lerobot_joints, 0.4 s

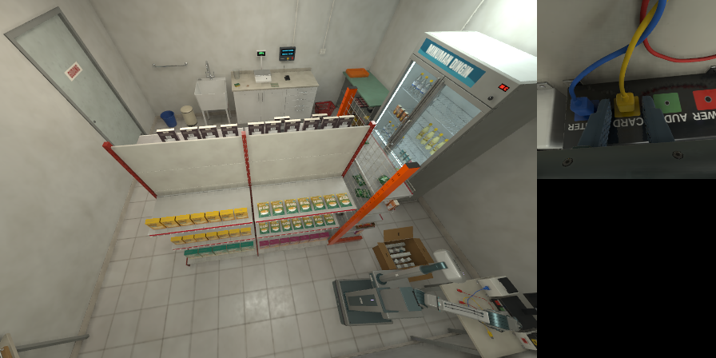R joints 26 51 15 80 40 11 -63, 804 -156 46, 72 8 -69, -10 99 1, 34. Torso joints 465. Base. Camera -1114 7 1804, 4 57 -82, 100 -4 2
{"j1.pos": 26.0, "j2.pos": 50.6, "j3.pos": 15.4, "j4.pos": 79.5, "j5.pos": 40.5, "j6.pos": 11.3, "j7.pos": -63.2, "grip.pos": 31, "t1.pos": 465.4, "forward.pos": 0.0, "left.pos": 0.0, "turn_left.pos": 0.0}

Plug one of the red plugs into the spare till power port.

{"j1.pos": 32.7, "j2.pos": 46.4, "j3.pos": 22.1, "j4.pos": 84.0, "j5.pos": 38.0, "j6.pos": 16.8, "j7.pos": -69.9, "grip.pos": 31, "t1.pos": 465.4, "forward.pos": 0.2, "left.pos": 0.0, "turn_left.pos": 0.0}
